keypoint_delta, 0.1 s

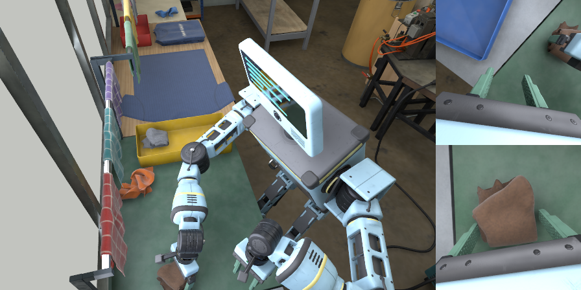R -118 1062 342, -22 97 -14, -53 0 85, 110. L 94 912 281, -19 97 -18, -68 0 73, 54. Base. Camera 1086, 1 75 66, 100 -2 0

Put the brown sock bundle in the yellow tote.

R500502500 L500500500 B500500500
